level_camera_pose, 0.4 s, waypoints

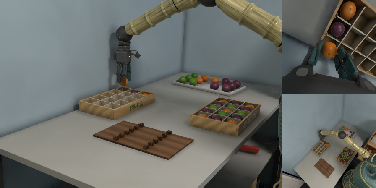R -78 432 1800, 0 100 0, -36 0 -93, 46. Base. Camera 1321, 1 28 96, 100 -3 0
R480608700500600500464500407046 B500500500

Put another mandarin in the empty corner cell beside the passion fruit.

R481611700500600500464500407041
